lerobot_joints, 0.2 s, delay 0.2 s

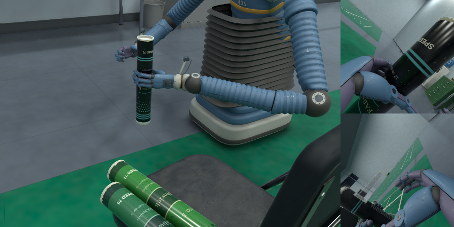R joints 31 46 -34 116 27 6 110, 674 -124 504, 17 97 16, 99 -17 -3, 103, tips 15 -17 142, 23 100 142, 6 100 142, -10 101 137. L joints 45 45 -48 115 143 14 -11, 728 62 498, 27 -96 -2, -96 -27 -2, 71, tips 14 4 143, 23 -81 142, 5 -81 142, -11 -84 138. Torso joints 51. Camera 1385 1251 1080, -49 -71 -50, -84 53 7
{"right_j1.pos": 30.8, "right_j2.pos": 46.5, "right_j3.pos": -33.8, "right_j4.pos": 116.0, "right_j5.pos": 27.4, "right_j6.pos": 5.9, "right_j7.pos": 110.1, "right_grip.pos": 88, "right_thumb_x.pos": 14.9, "right_thumb_y.pos": -17.5, "right_thumb_z.pos": 141.5, "right_index_x.pos": 23.0, "right_index_y.pos": 100.0, "right_index_z.pos": 142.0, "right_middle_x.pos": 5.9, "right_middle_y.pos": 100.1, "right_middle_z.pos": 142.0, "right_ring_x.pos": -10.3, "right_ring_y.pos": 101.0, "right_ring_z.pos": 137.4, "left_j1.pos": 45.2, "left_j2.pos": 45.0, "left_j3.pos": -48.2, "left_j4.pos": 114.9, "left_j5.pos": 142.9, "left_j6.pos": 13.6, "left_j7.pos": -10.7, "left_grip.pos": 61, "left_thumb_x.pos": 14.2, "left_thumb_y.pos": 4.3, "left_thumb_z.pos": 143.3, "left_index_x.pos": 22.7, "left_index_y.pos": -81.2, "left_index_z.pos": 141.9, "left_middle_x.pos": 5.5, "left_middle_y.pos": -81.4, "left_middle_z.pos": 142.0, "left_ring_x.pos": -10.8, "left_ring_y.pos": -84.4, "left_ring_z.pos": 137.9, "t1.pos": 51.4}

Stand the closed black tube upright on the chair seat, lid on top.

{"right_j1.pos": 30.8, "right_j2.pos": 46.5, "right_j3.pos": -33.9, "right_j4.pos": 115.9, "right_j5.pos": 27.4, "right_j6.pos": 6.1, "right_j7.pos": 110.1, "right_grip.pos": 88, "right_thumb_x.pos": 14.5, "right_thumb_y.pos": -17.9, "right_thumb_z.pos": 141.4, "right_index_x.pos": 23.3, "right_index_y.pos": 100.1, "right_index_z.pos": 141.6, "right_middle_x.pos": 5.9, "right_middle_y.pos": 99.4, "right_middle_z.pos": 142.1, "right_ring_x.pos": -10.5, "right_ring_y.pos": 101.3, "right_ring_z.pos": 137.3, "left_j1.pos": 43.8, "left_j2.pos": 53.3, "left_j3.pos": -42.0, "left_j4.pos": 118.0, "left_j5.pos": 145.4, "left_j6.pos": 16.5, "left_j7.pos": -5.8, "left_grip.pos": 48, "left_thumb_x.pos": 14.8, "left_thumb_y.pos": -7.4, "left_thumb_z.pos": 145.7, "left_index_x.pos": 22.4, "left_index_y.pos": -71.3, "left_index_z.pos": 140.6, "left_middle_x.pos": 5.5, "left_middle_y.pos": -76.5, "left_middle_z.pos": 141.3, "left_ring_x.pos": -10.6, "left_ring_y.pos": -81.8, "left_ring_z.pos": 137.5, "t1.pos": 51.7}
